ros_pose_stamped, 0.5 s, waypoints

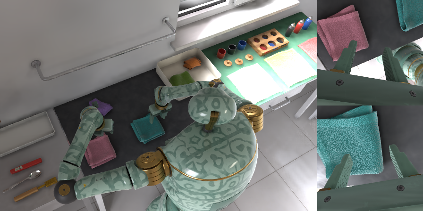R 411 9 65, 0 10 -99, 1 -99 -10, 65. L 391 302 207, 14 -27 -95, -54 -83 15, 45. Base. Camera -288 493 1451, 46 -32 -83, -49 -87 6
right_pose: {position: {x: 0.4113, y: 0.0085, z: 0.0652}, orientation: {x: -0.999, y: -0.006, z: 0.001, w: 0.051}}
right_gripper: {position: 0.0648}
left_pose: {position: {x: 0.3906, y: 0.3024, z: 0.2068}, orientation: {x: 0.950, y: -0.272, z: 0.103, w: 0.110}}
left_gripper: {position: 0.0450}
base: {forward: 0.0000, left: 0.0000, turn_left: 0.000}

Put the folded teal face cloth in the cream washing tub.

right_pose: {position: {x: 0.4088, y: 0.0152, z: 0.0608}, orientation: {x: -0.998, y: 0.006, z: 0.003, w: 0.055}}
left_pose: {position: {x: 0.3906, y: 0.3023, z: 0.2069}, orientation: {x: 0.950, y: -0.272, z: 0.104, w: 0.110}}
base: {forward: 0.0000, left: -0.0002, turn_left: 0.000}
